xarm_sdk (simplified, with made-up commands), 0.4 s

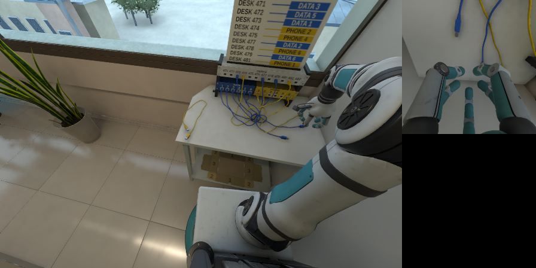R 496 -299 123, 9 -25 -96, 64 -73 25, 38, tips 0 -27 146, 25 -9 146, 15 22 146, -16 22 147, -26 -9 146. Base. Camera 13 193 616, 58 6 -81, 9 -100 0
arm.set_servo_cartesian([496.0, -299.3, 122.9, 165.5, 5.1, 39.8])
arm.set_gripper_position(203)
arm.move_thumb(0.0, -27.1, 146.5)
arm.move_index(25.4, -8.6, 146.5)
arm.move_middle(15.4, 21.9, 146.3)
arm.move_ring(-15.7, 21.7, 146.6)
arm.move_little(-25.6, -8.5, 146.1)
base.move(0.0, 0.0, 0.0)

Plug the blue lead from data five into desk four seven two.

arm.set_servo_cartesian([559.9, -340.7, 88.9, 167.1, 7.0, 52.2])
arm.set_gripper_position(204)
arm.move_thumb(0.0, -27.2, 146.5)
arm.move_index(25.5, -8.7, 146.5)
arm.move_middle(15.5, 22.0, 146.2)
arm.move_ring(-15.5, 21.6, 146.7)
arm.move_little(-25.4, -8.6, 146.1)
